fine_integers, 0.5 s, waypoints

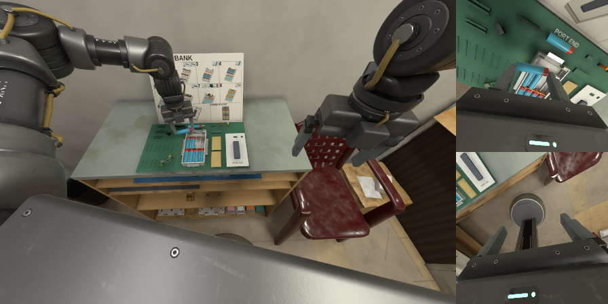R 338 -146 1171, 0 0 -100, 0 -100 0, 110. L 529 296 956, 0 0 -100, 49 -87 0, 64. Base. Camera 121 15 1430, 57 12 -81, 21 -98 0
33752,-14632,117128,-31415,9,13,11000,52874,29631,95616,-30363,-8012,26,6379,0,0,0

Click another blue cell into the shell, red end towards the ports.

33729,-14644,117124,-31413,10,8,11000,51458,24839,94654,-23448,-20901,-3,5479,-1,0,-1
